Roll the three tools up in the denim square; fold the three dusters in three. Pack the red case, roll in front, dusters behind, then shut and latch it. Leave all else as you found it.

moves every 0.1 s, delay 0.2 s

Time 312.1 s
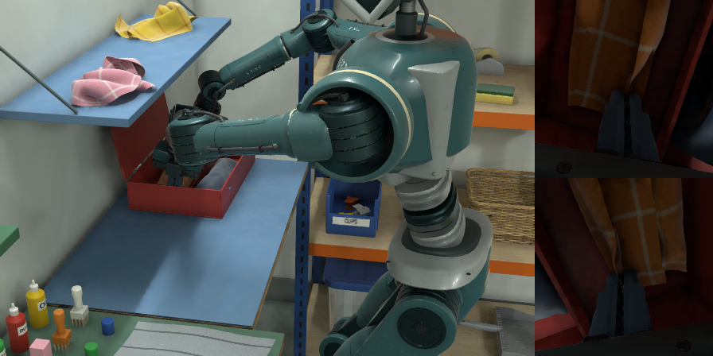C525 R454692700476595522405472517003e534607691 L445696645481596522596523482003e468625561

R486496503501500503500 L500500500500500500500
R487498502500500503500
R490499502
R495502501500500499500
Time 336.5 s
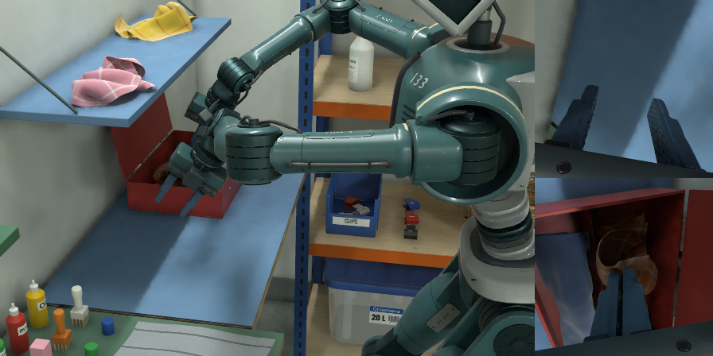C525 R458664643452585520413451504002e542592671 L452673584446583513584554496047e496609508

R503480485500508507500 L504500475503511493504
R503481482501505505500 L504499477503507494500
R504484479501502504500 L504498479504504495504
R505485476501500503500e494490490 L505498481504503495500
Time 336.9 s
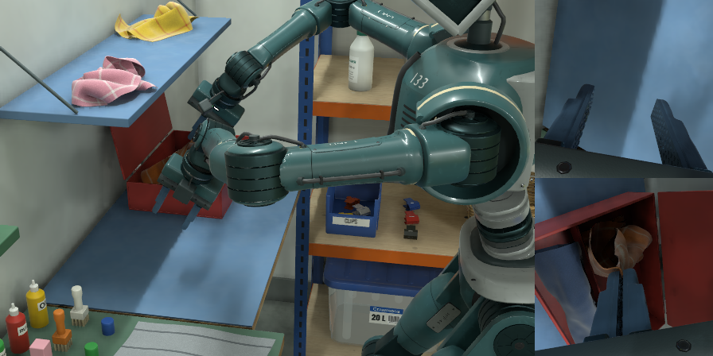C525 R459654636446580527420441514002e541588670 L454673572458587526587547485054e497609489

R506485473501500503500e494488489 L505499481504502495504
R508486472501500503500e493489487 L505498482504502495500
R508486471500500503500 L506498483504502496504
R509486472500500503500 L506497485504502496500
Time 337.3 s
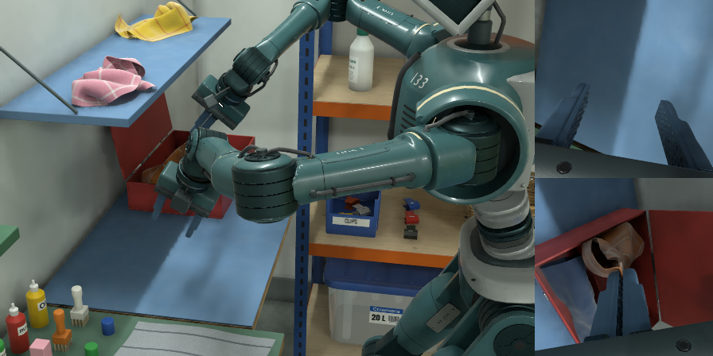C525 R461647625442577528424437514002e539583665 L456672564465588533590541484062e500609478

R510485474501500503500 L507498486504502495504
R512485478501500503500 L507498488504502495500
R513484482500500503500 L508498489504502495500
R513483485500500501500 L508498490504502496500
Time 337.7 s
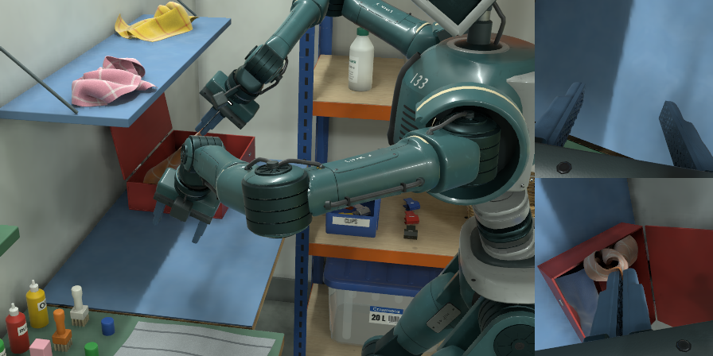C525 R466641613439573529427433513002e536579659 L459671557472588540592537483070e504609469

R514482487500500498500 L507498490503501497504
R515479489500500497500 L507498490503501497500
R516478490499500497500 L507498491503501497500
R517478490499500496500 L507498491503501497500
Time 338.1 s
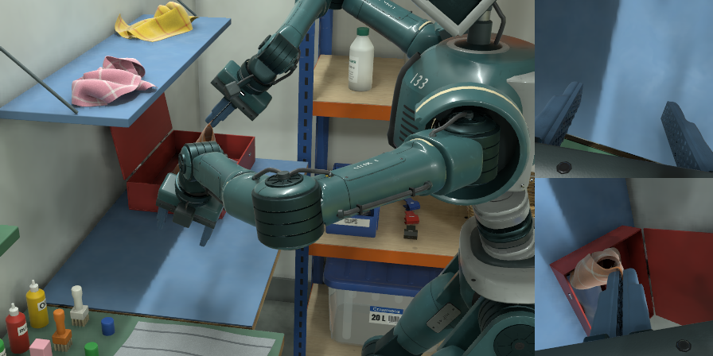C525 R472633607439574529427434513002e536575657 L462670553478587545593532483074e507610463

R518478490500500496500e507483495 L508498491503501497504
R518479491500500497500 L508498493503501497500
R519481492500500497500 L508498494503501497500
R520484494499500497500 L508498496503501497500
